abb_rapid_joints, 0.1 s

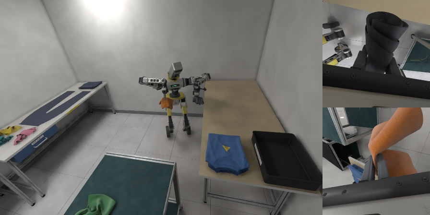R joints 138 41 -110 115 -89 79 -13, 467 -159 1066, 61 -7 -79, -79 9 -61, 8. L joints 121 33 -107 76 -67 94 110, 515 194 1017, 5 -1 -100, 94 -35 5, 35. Torso joints 299. Base. Camera 1963 -169 1913, -84 -3 -54, 5 99 -13
T_ROB_R: MoveAbsJ [138.2,41.3,-109.6,114.8,-89.0,78.9,-12.7], vmax, fine, tool0;
T_ROB_R: g_MoveTo 7.5;
T_ROB_L: MoveAbsJ [121.0,32.9,-106.9,75.9,-66.8,94.5,110.2], vmax, fine, tool0;
T_ROB_L: g_MoveTo 35.1;
Set_torso [298.7];
Set_base [0.0,0.0,0.0];

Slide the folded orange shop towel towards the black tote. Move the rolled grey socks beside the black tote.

T_ROB_R: MoveAbsJ [138.3,41.4,-109.6,114.9,-89.0,78.9,-12.5], vmax, fine, tool0;
T_ROB_R: g_MoveTo 5.7;
T_ROB_L: MoveAbsJ [121.0,32.9,-106.9,75.7,-66.8,94.5,110.2], vmax, fine, tool0;
T_ROB_L: g_MoveTo 34.8;
Set_base [0.0,0.0,-3.9];
